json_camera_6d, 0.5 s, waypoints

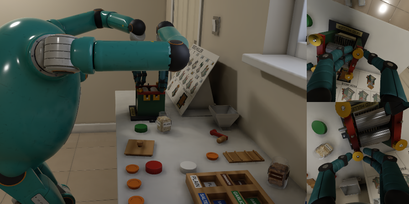R 38 -62 1232, -4 94 33, 8 -33 94, 25, tips 0 -22 145, 12 20 146, -12 20 146. L -67 -91 1314, 1 96 29, -39 -27 88, 24, tips 0 21 145, 12 -20 146, -12 -20 146. Base. Camera 1284, 2 -95 -32
{"right": {"position": [0.038, -0.062, 1.232], "rotation": [-0.996, -0.068, 0.063, 0.082, -0.328, 0.941], "gripper": 0.025, "thumb": [0.000, -0.022, 0.145], "index": [0.012, 0.020, 0.146], "middle": [-0.012, 0.020, 0.146]}, "left": {"position": [-0.067, -0.091, 1.314], "rotation": [-0.922, 0.119, -0.368, -0.387, -0.269, 0.882], "gripper": 0.024, "thumb": [0.000, 0.021, 0.145], "index": [0.012, -0.020, 0.146], "middle": [-0.012, -0.020, 0.146]}, "base": [0.000, 0.000, 0.000]}

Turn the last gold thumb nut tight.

{"right": {"position": [0.038, -0.062, 1.232], "rotation": [-0.996, -0.069, 0.065, 0.084, -0.328, 0.941], "gripper": 0.000, "thumb": [0.000, 0.004, 0.134], "index": [0.012, 0.000, 0.139], "middle": [-0.012, -0.001, 0.138]}, "left": {"position": [-0.067, -0.091, 1.314], "rotation": [-0.923, 0.118, -0.367, -0.385, -0.269, 0.883], "gripper": 0.000, "thumb": [0.000, -0.002, 0.134], "index": [0.012, -0.002, 0.139], "middle": [-0.012, -0.001, 0.139]}, "base": [0.000, 0.000, 0.000]}
